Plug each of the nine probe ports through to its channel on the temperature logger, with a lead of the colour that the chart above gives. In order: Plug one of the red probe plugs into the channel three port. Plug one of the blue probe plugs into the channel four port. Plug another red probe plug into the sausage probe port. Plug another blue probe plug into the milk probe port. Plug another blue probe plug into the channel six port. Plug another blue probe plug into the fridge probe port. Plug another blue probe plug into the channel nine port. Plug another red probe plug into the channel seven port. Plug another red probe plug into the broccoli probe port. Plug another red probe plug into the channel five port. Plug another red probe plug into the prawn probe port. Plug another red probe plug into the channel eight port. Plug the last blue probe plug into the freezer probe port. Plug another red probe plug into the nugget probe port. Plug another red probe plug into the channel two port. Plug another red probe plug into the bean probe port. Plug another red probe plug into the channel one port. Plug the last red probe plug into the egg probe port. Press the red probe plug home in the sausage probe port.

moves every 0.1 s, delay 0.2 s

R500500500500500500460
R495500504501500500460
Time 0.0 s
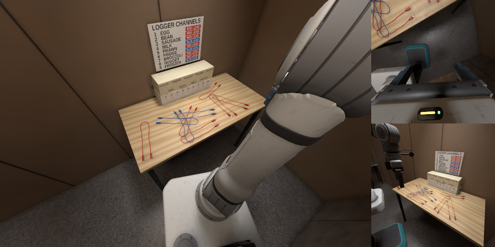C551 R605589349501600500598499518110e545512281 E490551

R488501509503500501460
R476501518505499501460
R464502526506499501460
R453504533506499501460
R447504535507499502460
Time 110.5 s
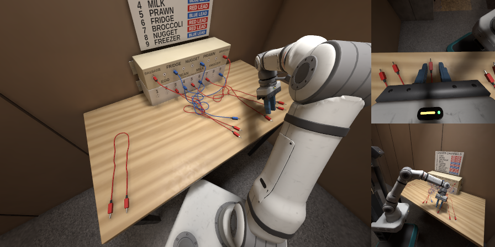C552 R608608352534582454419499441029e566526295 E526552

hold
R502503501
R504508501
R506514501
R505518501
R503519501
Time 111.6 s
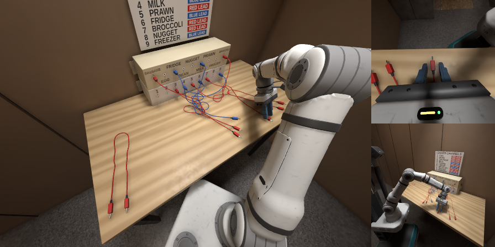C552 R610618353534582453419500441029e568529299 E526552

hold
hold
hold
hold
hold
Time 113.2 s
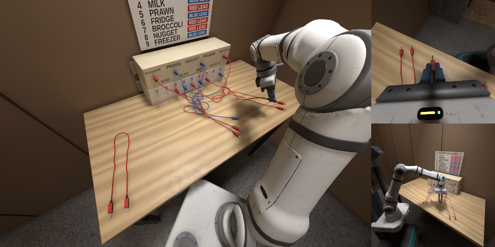C552 R605592360553582478461500408011e559520284 E526552

R478481522501463500500
R477484521501463500500
R476488521500463500500
R474491521500463500500
R474493522501463501500
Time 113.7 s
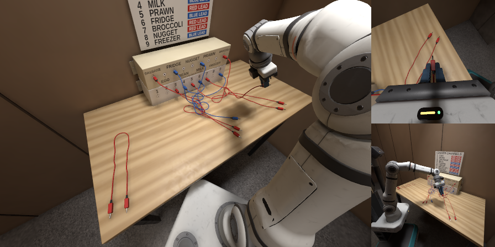C552 R593580371556582515525500403011e554515271 E526552

R474494521501463501500
R473495521501463500500
R472497520500463500500
R472498519500464500500
R472498519500464501500
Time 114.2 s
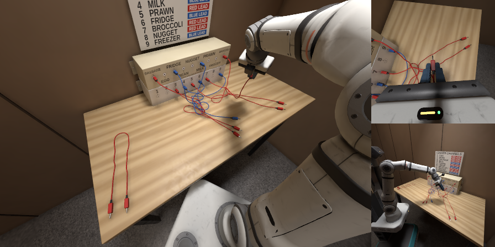C552 R580577382535582546579500439011e554513263 E526552

R471499519500465501500
R471499519500465501500
R469499521501464500500
R466499524501463500500
R461501531500465500500
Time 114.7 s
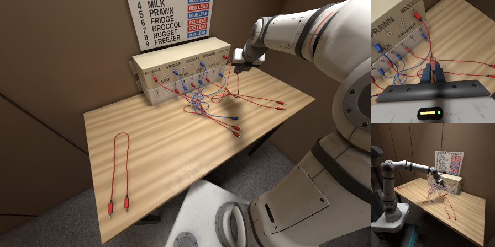C552 R565576391502582557600500496011e555514266 E526552

R459502537500469501500
R464504537500478501500
R472505533501488500500
R481503524501495500500
R488502517
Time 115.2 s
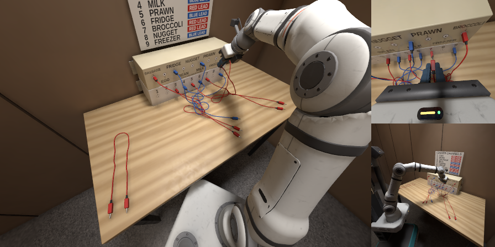C552 R547577407472582550587501549011e556520285 E526552

R495501508
hold
hold
hold
hold
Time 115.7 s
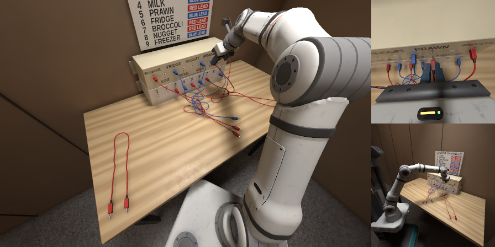C552 R541578415469582549585500553011e555524293 E526552

hold
R500500500500499500500
hold
R500500502
R499500503
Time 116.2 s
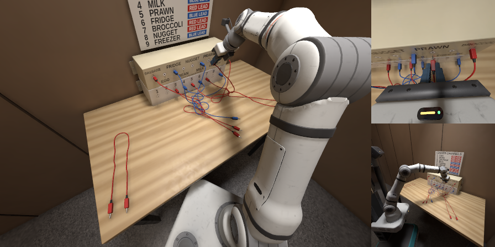C552 R541578415469582549585500553011e555524293 E526552

R499500503
R499501503
R498500504
R497500505
R497499505
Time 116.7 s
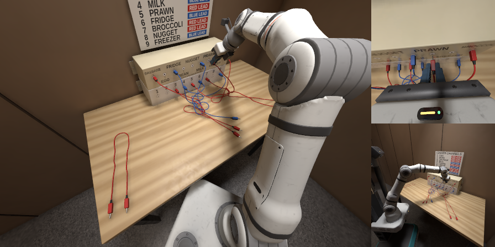C552 R541578416469582549584500553011e555525295 E526552

R497500505
R497500506
R496500507
R496501507501500501500
R496501507502500501500
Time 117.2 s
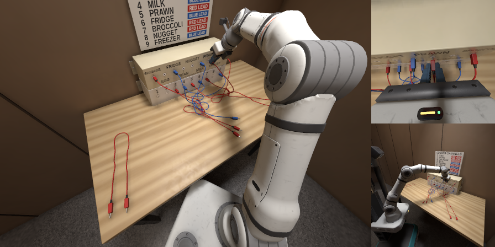C552 R539578418469582548584500554011e554526297 E526552

R495501509
R494501510
hold
R496501507
hold
